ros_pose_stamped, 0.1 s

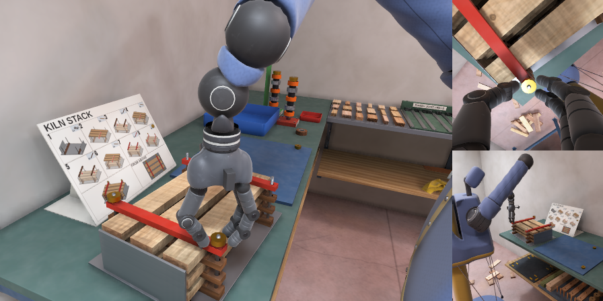R 472 257 1011, 0 -1 -100, -53 -85 0, 31, tips 0 -27 177, 15 26 178, -15 26 178. Base. Camera 193 617 1372, 55 -74 -39, -79 -61 5
pose: {position: {x: 0.4722, y: 0.2569, z: 1.0108}, orientation: {x: 0.961, y: -0.275, z: 0.003, w: 0.002}}
gripper: {position: 0.0306}
thumb: {thumb_x: 0.0000, thumb_y: -0.0272, thumb_z: 0.1766}
index: {index_x: 0.0152, index_y: 0.0259, index_z: 0.1783}
middle: {middle_x: -0.0152, middle_y: 0.0259, middle_z: 0.1783}
base: {forward: 0.0000, left: 0.0000, turn_left: 0.000}

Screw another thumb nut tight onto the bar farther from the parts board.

pose: {position: {x: 0.4712, y: 0.2576, z: 1.0109}, orientation: {x: 0.998, y: -0.060, z: 0.003, w: 0.002}}
thumb: {thumb_x: 0.0000, thumb_y: -0.0271, thumb_z: 0.1767}
index: {index_x: 0.0152, index_y: 0.0261, index_z: 0.1784}
middle: {middle_x: -0.0152, middle_y: 0.0260, middle_z: 0.1784}
base: {forward: -0.0001, left: 0.0000, turn_left: 0.000}
